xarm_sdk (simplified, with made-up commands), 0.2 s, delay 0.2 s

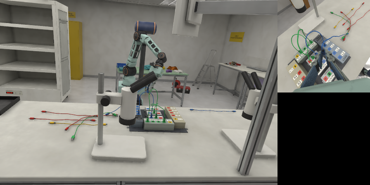R 539 122 229, 48 -38 -79, -59 -81 2, 12. Base. Camera 1801 -111 606, -94 12 -31, 10 99 8
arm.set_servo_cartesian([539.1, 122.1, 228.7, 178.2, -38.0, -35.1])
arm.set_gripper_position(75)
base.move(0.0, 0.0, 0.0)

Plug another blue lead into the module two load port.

arm.set_servo_cartesian([541.1, 152.9, 129.3, 177.4, -53.1, -29.1])
arm.set_gripper_position(0)
base.move(0.0, 0.1, 0.0)
